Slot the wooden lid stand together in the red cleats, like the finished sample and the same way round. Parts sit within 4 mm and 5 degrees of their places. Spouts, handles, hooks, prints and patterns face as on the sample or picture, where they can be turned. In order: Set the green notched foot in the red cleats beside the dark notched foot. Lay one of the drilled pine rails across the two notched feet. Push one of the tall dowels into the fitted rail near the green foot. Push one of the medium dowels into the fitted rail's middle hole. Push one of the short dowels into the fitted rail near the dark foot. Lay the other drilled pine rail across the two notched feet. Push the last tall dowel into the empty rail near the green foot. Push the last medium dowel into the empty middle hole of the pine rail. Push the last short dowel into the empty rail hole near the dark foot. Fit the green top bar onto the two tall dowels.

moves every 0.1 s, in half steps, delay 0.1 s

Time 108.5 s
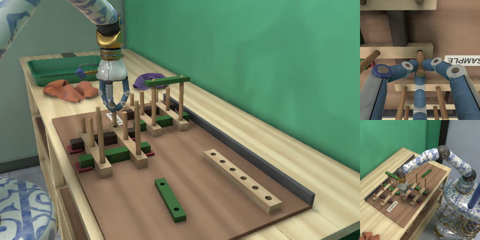C523 R451594482500600501503499600006t500489645i510506646m491505646e434502408

R502504500502500498500
R500510498504500496500
R500512498
R500512500
R500514500
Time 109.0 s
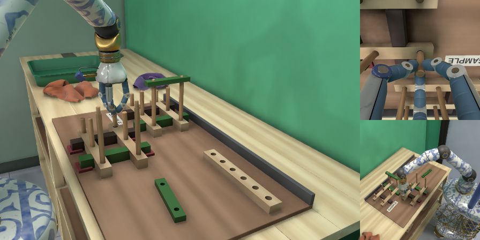C523 R451596482502600502503498600006t500489645i510506646m491505646e433501408

R500514500
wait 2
Ri468483473m531482472
hold
Rt500519489i475486481m525486481
Rt500507497i491495495m509495495
Rt500499500i501500500m500501500
Rt500499500i501500500m499500500
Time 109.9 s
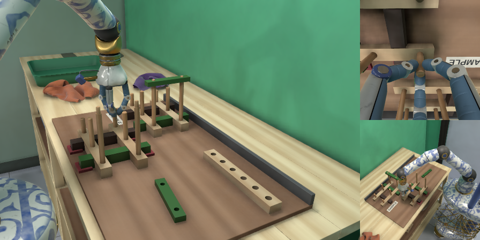C523 R451598482502600502503498600008t500489646i511506646m490506646e433502408

Rt500498500i501501500m499500500
Rt500498500i501501500m499501500
Rt500497499i502501499m498501499
Ri502501499m498501499
Rt500499500i501501500
